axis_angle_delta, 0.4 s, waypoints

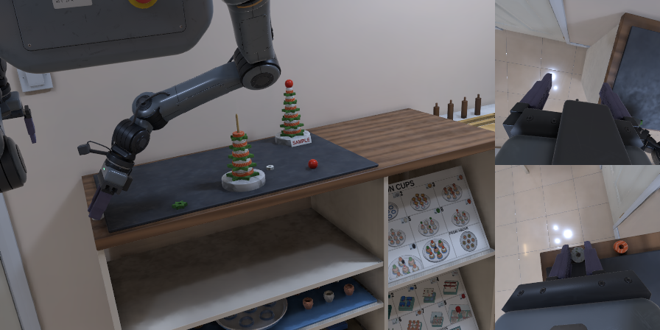R 355 66 34, 0 58 -82, 100 -1 0, 27. L 511 227 210, 29 0 -96, 0 -100 0, 94. Base. Camera -824 73 513, 89 -31 -34, -36 -93 -10

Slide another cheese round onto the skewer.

right position: 1.9 -12.4 9.3; rotation: -0.01 -0.02 -1.00 14.1; gripper: 2.4
left position: 0.0 0.0 0.0
base: 0.0 0.0 0.0
